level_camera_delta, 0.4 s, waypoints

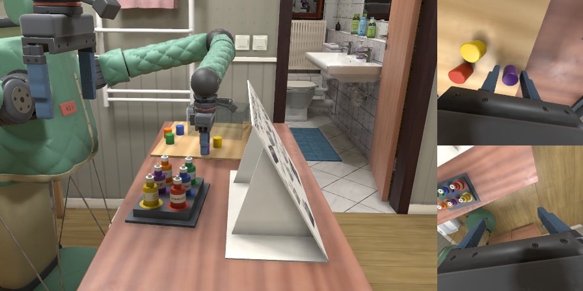R -220 135 574, 0 100 0, -19 0 -98, 110. L -38 427 1173, 0 100 0, -11 0 -99, 43. Camera 453, 0 34 94, 100 -1 0

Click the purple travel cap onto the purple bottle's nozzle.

R500500500 L499500500500500500460
